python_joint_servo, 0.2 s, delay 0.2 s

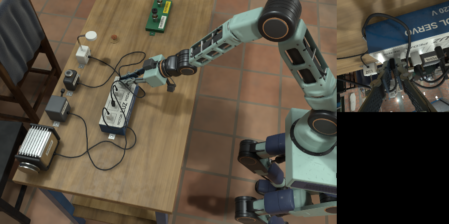R joints 19 35 6 110 -25 -21 13, 710 -125 87, 83 -3 -56, 3 100 0, 12. Torso joints 242. Base. Camera 412 605 1107, 10 -52 -85, -99 -17 -1
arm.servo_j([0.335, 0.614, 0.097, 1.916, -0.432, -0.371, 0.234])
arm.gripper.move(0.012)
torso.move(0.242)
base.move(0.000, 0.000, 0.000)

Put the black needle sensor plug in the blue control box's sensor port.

arm.servo_j([0.331, 0.616, 0.091, 1.918, -0.425, -0.386, 0.228])
arm.gripper.move(0.033)
